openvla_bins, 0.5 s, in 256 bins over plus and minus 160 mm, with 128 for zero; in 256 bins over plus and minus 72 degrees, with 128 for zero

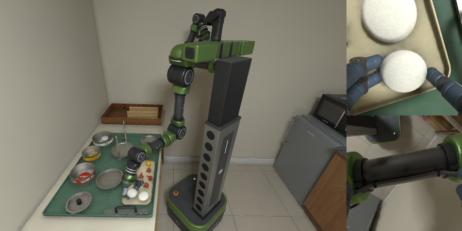R 231 -492 1306, -3 88 48, -66 -37 65, 126, tips 0 -75 146, 12 74 147, -12 74 147. L -234 436 947, -3 88 48, -46 41 -78, 52, tips 0 35 145, 12 -34 146, -12 -34 146. Base. Camera 1697, 3 -88 -48

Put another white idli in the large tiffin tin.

128 128 128 128 128 128 255 128 128 128 128 128 128 128 128 128 92 88 140 129 133 129 74 128 128 128 128 128 128 128 128 128 128 128 128
